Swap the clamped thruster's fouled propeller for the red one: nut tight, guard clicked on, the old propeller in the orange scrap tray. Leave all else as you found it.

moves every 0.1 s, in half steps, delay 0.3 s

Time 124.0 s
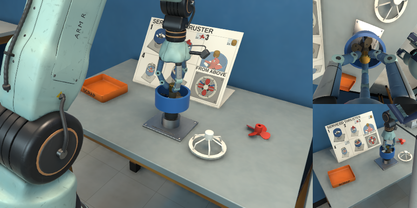C531 R514593434500600500434500425019t500482646i516508647m486509646e478486369

R500500498500506500500t500503499i496497498m504498498
R502500498500532500500t500499500i501500500m499501500
R502500498500564500500t500497500i503502500m497502500
R500500500500586500500t500495500i504503500m496502500
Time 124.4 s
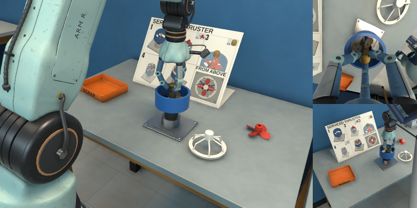C531 R514593434500600500430500428021t500481647i517508647m485509646e478486369

R500500500500598500500t500495500i505504500m495502500
R500500500500602502500t500497500i503502500m496501500
R500500500502604502500
R500500500502606500500
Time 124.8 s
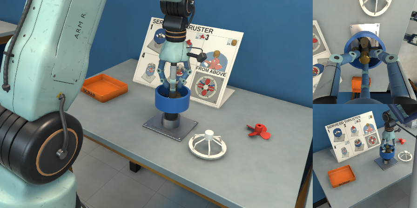C531 R514593434500600500403500478030t500476647i520511647m481512646e478486369

R500500500500604500500
R500500500500604502500
R500500500500604502500i499500500
R500500500500604500500
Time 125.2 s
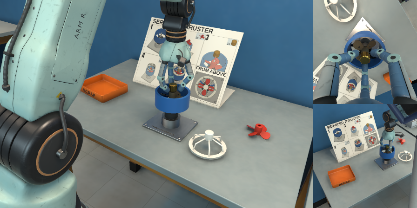C531 R514593434500600500416500554033t500475647i522512647m479512646e478486368

R500500500502604500500
R500500500502604500500
R500500500500602502500
R500500500500602502500
